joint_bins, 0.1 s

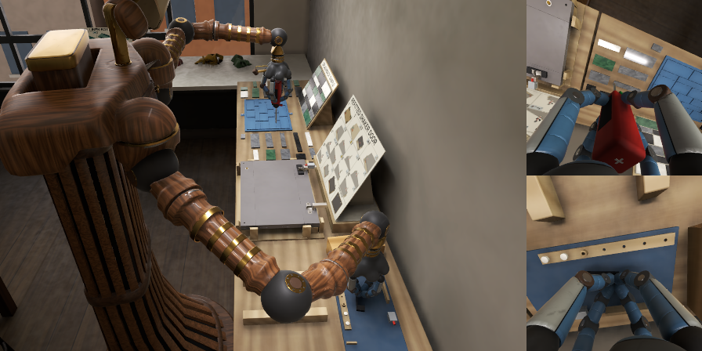R joints 58 72 -101 97 70 -82 18, 668 -330 34, 0 0 -100, 91 41 -1, 4, tips 0 -11 178, 12 -1 178, 1 12 177, -11 0 177. L joints 79 101 -97 91 100 -83 -24, 618 641 290, 0 1 -100, -83 56 1, 35, tips 0 30 176, 26 -1 176, -1 -24 176, -29 1 176. Torso joints 402. Base. Camera 181 -1121 1097, 17 80 -57, 98 -21 -1

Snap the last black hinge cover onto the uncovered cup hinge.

128 129 130 130 129 126 129 1 128 128 128 128 128 128 128 128 128 128 128 128 128 128 128 128 128 128 128 27 128 128 128 128 128 128 128 128 128 128 128 128 128 128 128 128
